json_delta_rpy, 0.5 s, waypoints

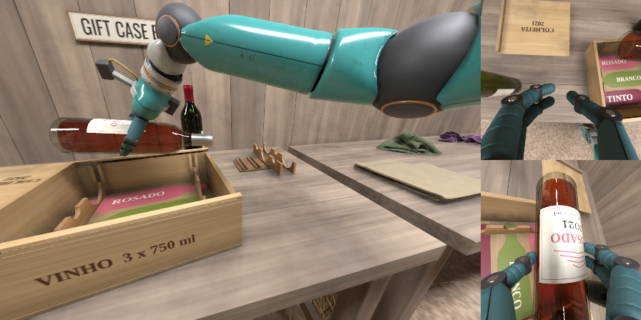R 600 130 182, 43 58 -69, 87 -6 49, 67, tips 0 -45 145, 12 40 147, -12 39 147. L 465 419 269, 42 0 -91, 0 -100 0, 17, tips 0 17 145, 12 -17 147, -12 -17 147. Base. Head -14 21. Camera 199 -22 255, 91 -22 -35, -23 -97 0

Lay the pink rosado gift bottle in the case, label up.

{"right": {"position": {"x": 10.5, "y": 22.7, "z": -4.6}, "rotation": {"roll": -6.9, "pitch": -8.3, "yaw": 8.5}, "grip": 0.41, "thumb": {"thumb_x": 0.0, "thumb_y": 36.2, "thumb_z": -8.9}, "index": {"index_x": 0.0, "index_y": -26.1, "index_z": -6.0}, "middle": {"middle_x": 0.0, "middle_y": -27.1, "middle_z": -6.1}}, "left": {"position": {"x": -0.9, "y": -0.2, "z": 0.6}, "rotation": {"roll": 0.0, "pitch": -0.1, "yaw": 0.0}, "thumb": {"thumb_x": 0.0, "thumb_y": 0.0, "thumb_z": 0.1}, "index": {"index_x": 0.0, "index_y": -0.1, "index_z": 0.0}, "middle": {"middle_x": 0.0, "middle_y": -0.2, "middle_z": -0.1}}, "base": {"forward": 0.0, "left": -0.1, "turn_left": 0.0}}
